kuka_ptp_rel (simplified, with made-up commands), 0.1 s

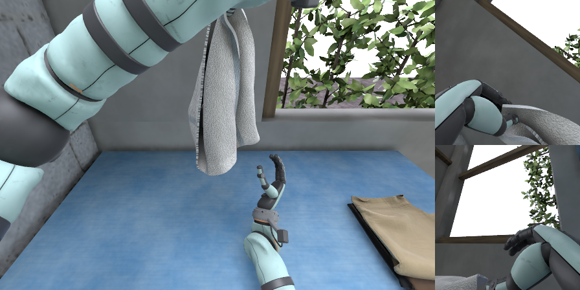R joints 26 -9 -4 81 9 49 84, 568 -127 1059, 34 33 88, 70 -71 0, 51, tips 12 7 105, 18 71 105, 3 71 105. L joints 111 27 -43 87 60 -124 102, 568 -16 1386, 74 6 -67, -66 -6 -75, 0, tips 15 -37 103, 18 -48 105, 6 -48 104. Torso joints 242. Base. Head 0 26. Camera 154 0 1387, 84 0 -55, 0 -100 0

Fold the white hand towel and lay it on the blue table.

R: GRIP(51.4)
